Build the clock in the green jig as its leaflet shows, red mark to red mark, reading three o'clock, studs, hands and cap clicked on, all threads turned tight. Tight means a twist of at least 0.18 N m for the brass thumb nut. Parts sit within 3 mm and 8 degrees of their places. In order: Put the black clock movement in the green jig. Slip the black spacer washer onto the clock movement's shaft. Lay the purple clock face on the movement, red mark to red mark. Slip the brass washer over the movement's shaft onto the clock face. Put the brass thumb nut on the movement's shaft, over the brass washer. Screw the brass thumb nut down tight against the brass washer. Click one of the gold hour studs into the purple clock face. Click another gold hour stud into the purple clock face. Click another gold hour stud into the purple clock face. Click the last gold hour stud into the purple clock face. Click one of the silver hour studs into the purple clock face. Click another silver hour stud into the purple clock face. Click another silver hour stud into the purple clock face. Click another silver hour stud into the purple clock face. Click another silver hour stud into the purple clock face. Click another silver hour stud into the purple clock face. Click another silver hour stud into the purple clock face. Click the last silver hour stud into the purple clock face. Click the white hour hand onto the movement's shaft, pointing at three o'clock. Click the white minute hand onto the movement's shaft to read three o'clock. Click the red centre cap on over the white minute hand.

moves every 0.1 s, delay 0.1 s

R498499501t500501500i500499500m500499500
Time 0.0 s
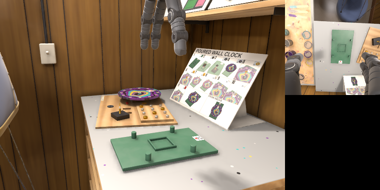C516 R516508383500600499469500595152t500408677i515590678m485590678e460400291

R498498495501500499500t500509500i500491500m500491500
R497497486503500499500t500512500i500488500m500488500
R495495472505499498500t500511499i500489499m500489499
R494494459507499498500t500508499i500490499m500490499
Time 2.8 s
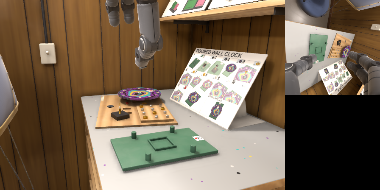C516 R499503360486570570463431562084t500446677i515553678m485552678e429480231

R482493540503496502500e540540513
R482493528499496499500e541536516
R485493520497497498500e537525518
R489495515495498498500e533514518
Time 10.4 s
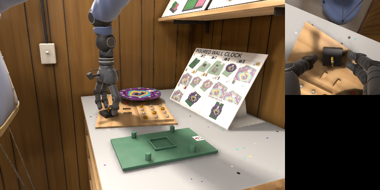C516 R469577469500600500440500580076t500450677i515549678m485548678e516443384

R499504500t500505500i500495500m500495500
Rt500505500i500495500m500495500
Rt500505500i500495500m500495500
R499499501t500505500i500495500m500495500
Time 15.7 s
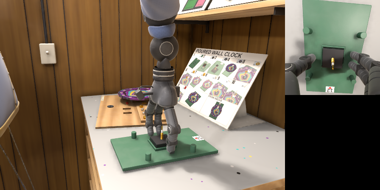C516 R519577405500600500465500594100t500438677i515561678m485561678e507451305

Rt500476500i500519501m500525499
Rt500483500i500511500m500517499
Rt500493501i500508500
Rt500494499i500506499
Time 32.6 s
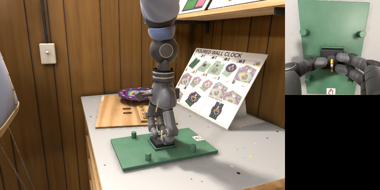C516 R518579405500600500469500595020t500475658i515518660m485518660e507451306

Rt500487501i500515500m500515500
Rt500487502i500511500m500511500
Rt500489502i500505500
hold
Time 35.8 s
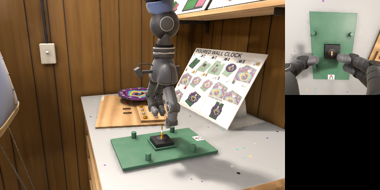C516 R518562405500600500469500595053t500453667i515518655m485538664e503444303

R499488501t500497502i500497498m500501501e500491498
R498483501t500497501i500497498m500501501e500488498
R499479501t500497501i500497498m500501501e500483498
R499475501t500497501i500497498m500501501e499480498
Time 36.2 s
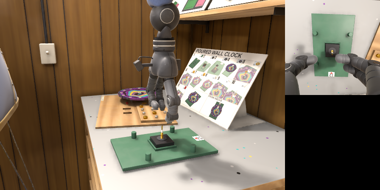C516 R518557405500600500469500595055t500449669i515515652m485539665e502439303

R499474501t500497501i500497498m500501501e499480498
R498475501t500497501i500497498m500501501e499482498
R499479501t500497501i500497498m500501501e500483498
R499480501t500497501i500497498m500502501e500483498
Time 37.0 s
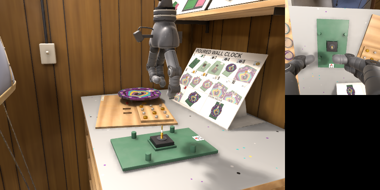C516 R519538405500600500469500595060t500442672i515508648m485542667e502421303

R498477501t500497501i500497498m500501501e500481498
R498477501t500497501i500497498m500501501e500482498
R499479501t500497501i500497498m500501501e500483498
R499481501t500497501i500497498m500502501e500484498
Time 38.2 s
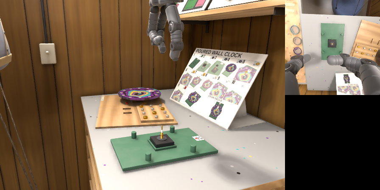C516 R519512405500600500469500595070t500430676i515498641m485547671e502395303

R499488501t500496500i500498497e502488499
R498493501i500498497
Rt500497500i500498497m500502500
Rt500497500i500498497m500502500
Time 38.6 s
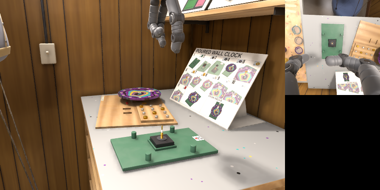C516 R518508405500600500469500595074t500426676i515495637m485549671e503389304

Rt500497500i500498497
Ri500498498m500501501
Ri500498499
R496503507500505502500i500498499
R492510516499512505500i500498499m500501501
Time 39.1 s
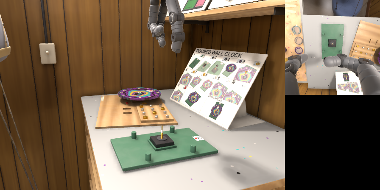C516 R519508405500600500469500595077t500423675i515493634m485551672e503389304

R488518526499520510500i500498499
R484524535501528513500i500498499m500501501e519525521
R482528539503532515500i500498498m500501500e518533513
R480529540505534515500t500501500i500498498m500502500e515542503
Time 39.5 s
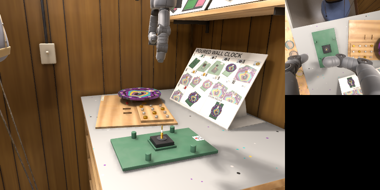C516 R514516416487599501499499600076t500423675i515491633m485552673e510395313

R479530539507534514500e511549492
R479530539509534514500i500498499m500501501e506553483
R479529540511534512500i500498499e502557476
R479530540513535511500i500498499m500501501e497560473
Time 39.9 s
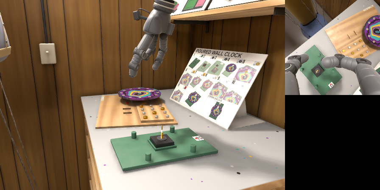C516 R505530434471593520549496587075t500423675i515489631m485554673e515414314

R479530540514535509500i500498499m500501501e494561471
R479530540515534507500i500498499m500502501
R479528539516533505500i500498499e491559479
R480526536516532503500i500498498m500502500e490557485
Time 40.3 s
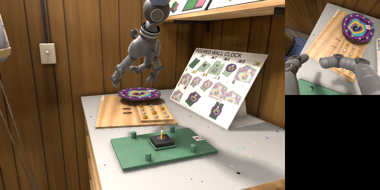C516 R496543453476583550586494551075t500424675i515486630m485555675e515439306

R481524534515530501500i500498498m500502500e491559492
R481523533514527500500t500499499i500498498e492561499
R482521531512525499500e492563506
R484519529511524497500i500498499m500501501e492561514
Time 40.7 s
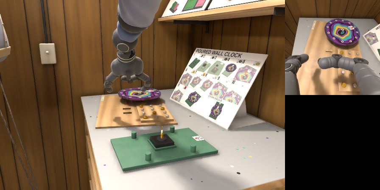C516 R488554470501571571599492507075t500423675i515484628m485557675e514463307

R485517527510522497500i500498498e495552522
R487514524509520497500t500501500e497544527
R488513522508518496500i500498498m500502500e492551526
R490512519506516496500m500502500e485558522
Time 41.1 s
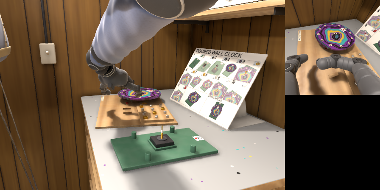C516 R483562482526560575596491474075t500423675i515482626m485559676e513484318

R491511515505513496500t500500501i500498498e480559520
R492509515505512496500e478557523
R493510515505512496500i500498498m500501500e474560529
R494510516504512496500e466566531
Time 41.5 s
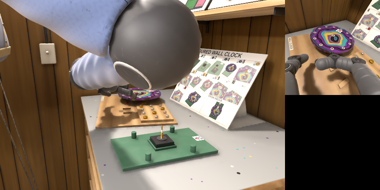C516 R480566490543554573589490455074t500423675i515480625m485560676e507507330

R494511514504511496500i500498498e462565531
R496509511503509496500m500501501e469548528
R498507508502507497500
R499505505501505498500i500498498
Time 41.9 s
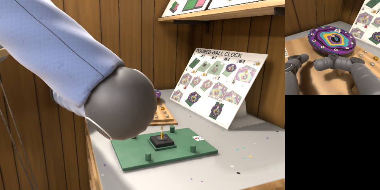C516 R478571496555549568581490442074t500423676i515478623m485561676e494530342

R500504503t500499499m500502500
Rm500502500
Ri500498498
hold
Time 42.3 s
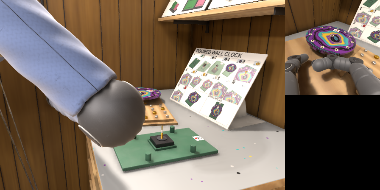C516 R478573497558547566578490439074t500423675i515477621m485563676e490535346

Rm500501500
R500500502
R504502507
R507504512
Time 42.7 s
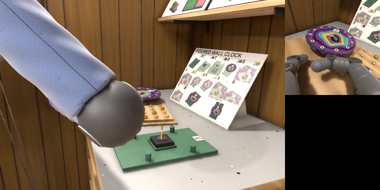C516 R478573498558547566578490439074t500422675i515475619m485564676e490535347

R508504514e507494505
R509504514e508493504
R509505514e506494502
R508504512e503495501
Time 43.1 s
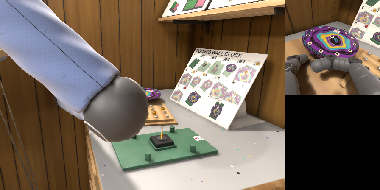C516 R483575503559547566578489438075t500422675i515475619m485564676e492534350

R506503510m500501501e503496500
R504501508
R504500506
R503500505t500499500m500502500
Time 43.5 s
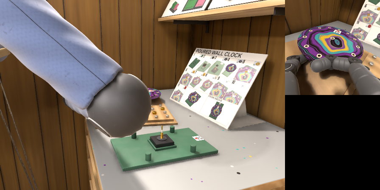C516 R486577508559547566578489438075t500422675i515475619m485565677e493533352

R501500503
Rm500502500
hold
Rm500502501
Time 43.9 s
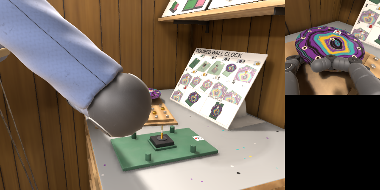C516 R487577509559547566578489438077t500421675i515475619m485567677e493533352

R499499501501500499500m500502500
R499498501504499497500t500502501m500502500
R498498501507499494500m500502500e497503500
R499498500508499492500
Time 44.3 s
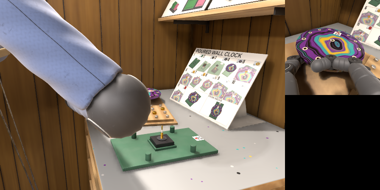C516 R488577509559543568578490439077t500422675i515475619m485569678e493533351

R499498501509499492500
R499498501510499493500t500499499m500502500
R499497500509499493500t500497499e494507499
R499495500507499493500
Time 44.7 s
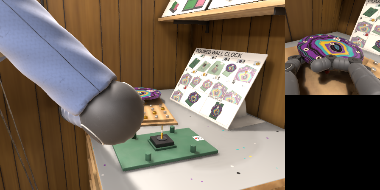C516 R488576509562526574578490439077t500423675i515475619m485571678e490537351

R499492501506499495500t500498499
R499490501t500498499i500499499m500501500
R498490501
R498493500
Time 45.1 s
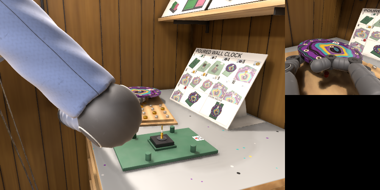C516 R488573510562518576578490439080t500420674i515475619m485571678e489538351

Rm500502500
R499498501501500499500
hold
hold
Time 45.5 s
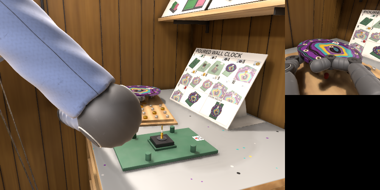C516 R488572510562518576578489439081t500419674i515474619m485571678e489538351

R500492497e504495499
R501485493501501499500e505493495
R504482485501502499500e505492486
R507483475500502499500e504491476
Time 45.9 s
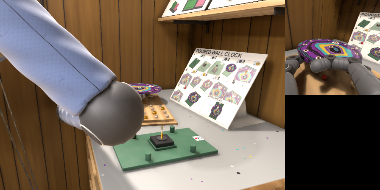C516 R488568507563517576578489438081t500419674i515474619m485571678e490537350

R510485464500503499500e504489466
R512487456501503499500e502487459
R513489452501503499500e501485454
R514491450501504499500e499484453
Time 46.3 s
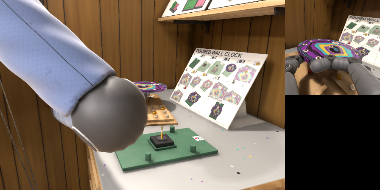C516 R494562490566517573575489435081t500419674i515474619m485571678e491532336

R514492449501504499500e497482453
R514493449500504499500e495480452
R514495449500504499500e493479452
R514496449501504499500e492478453
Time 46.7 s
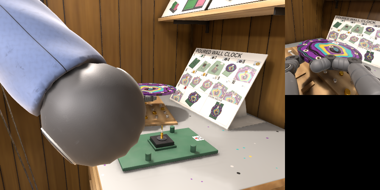C516 R500559467570518570572489431081t500419674i515474619m485571678e490524315

R514496449501504499500e490476453
R513496449501504499500e489474454
R513497448501504499500e487473455
R513497448500504499500e486472456
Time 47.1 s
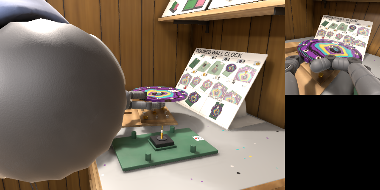C516 R507558443573517566568489427081t500419674i515474619m485571678e486513295

R513498449500504499500e484471457
R513498450500504499500e482471459
R511499453500503499500e482472463
R508499458501503499500e483476468
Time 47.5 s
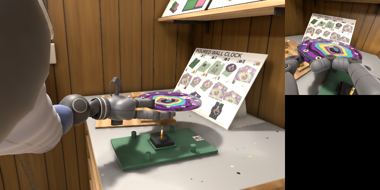C516 R513558420577517561563489424081t500419674i515474619m485571678e479501276

R506499465501503499500e485481475
R504499472e487483480
R502500479500502499500e491487484
R500500485
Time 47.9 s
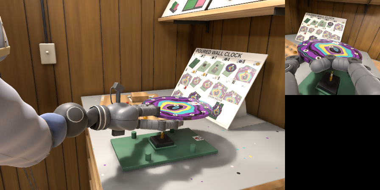C516 R516558405579516559561489421081t500419674i515474619m485571678e473492265

R499500491
R498499495
R498499498
hold
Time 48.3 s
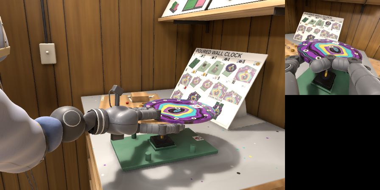C516 R516559401580516558560489421081t500419674i515474619m485571678e470490262

hold
hold
R491499496
R483500490501500499500e485502489
R478500487e478504485
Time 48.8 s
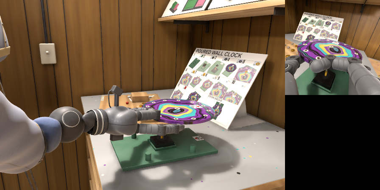C516 R515559400580516558560489421081t500419674i515474619m485571678e469490261

R476502486502500499500e481503487
R480506488
R486511493e489506495
R492514496e487510497
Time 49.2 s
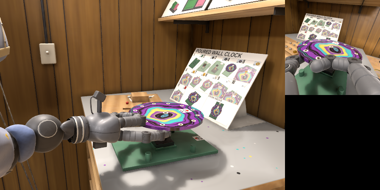C516 R506561395580515558560490421081t500419674i515474619m485571678e462491257

R496515498e492510500
R498512500
R499510501
R498508500
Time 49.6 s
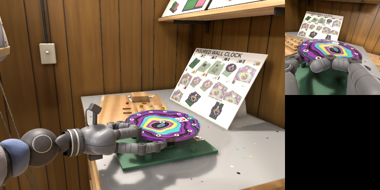C516 R504567393580514559560490421081t500419674i515474619m485571678e459496257

R498508500
R499506500
R499503501
R499501501
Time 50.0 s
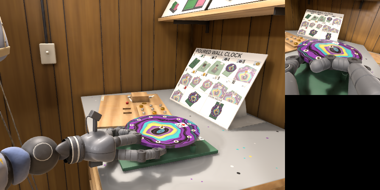C516 R504572393580515558560490421081t500419674i515474619m485571678e459498258

hold
hold
hold
R499500501
R500501502501501499500
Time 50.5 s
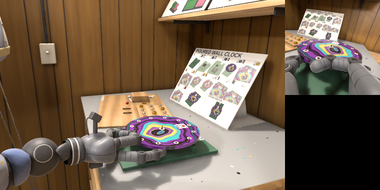C516 R504572393580515558560490421081t500419674i515474619m485571678e459499258

R500502502
R499502501500500499500
R499502500
R499503500
